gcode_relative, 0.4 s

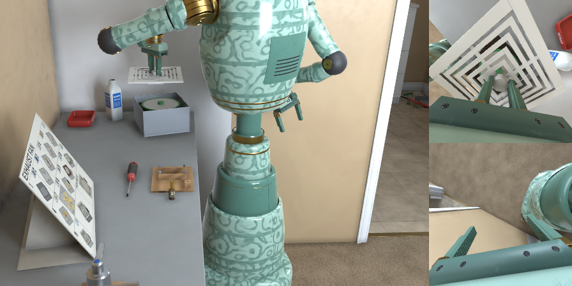R 12 -277 799, -29 -20 -93, -1 98 -21, 110. L 373 177 1027, 0 0 -100, 99 11 0, 30. Base. Camera -1225 1263 1579, 68 -60 -41, -66 -75 2

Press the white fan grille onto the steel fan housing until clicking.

T2 G91 G1 X2.1 Y-20.5 Z-70.1 A0.1 B0.1 C11.4 S19.9
